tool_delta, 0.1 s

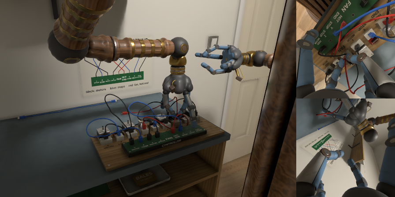R 275 198 1004, -99 0 -15, 0 -100 0, 24, tips 0 -22 179, 146 0 157, 0 22 179, -143 0 160. L 128 400 826, 3 100 -6, -89 0 -46, 4, tips 0 12 179, 116 0 176, 1 -12 179, -116 0 177. Base. Camera 451, 0 37 93, 100 -1 0

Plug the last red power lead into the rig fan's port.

R500500500500500500501t500499499i500500500m500500500r496500496 L499500506500500500496t500466474i500500500m500548458r500500500 B500500500
